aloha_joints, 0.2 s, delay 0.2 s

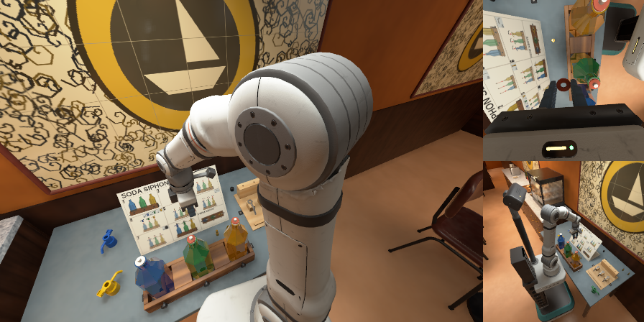R joints -30 6 125 -1 48 112, 392 192 1062, 1 -1 -100, -99 -16 -1, 26. Torso joints 538. Base. Camera 5 126 1578, 73 -21 -65, -28 -96 0
[-0.530, 0.105, 2.190, -0.014, 0.841, 1.947, 0.23, 0.538, 0.000, 0.000, 0.000]

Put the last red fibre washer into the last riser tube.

[-0.796, 0.131, 2.148, -0.006, 0.859, 2.207, 0.14, 0.538, 0.000, 0.000, 0.000]
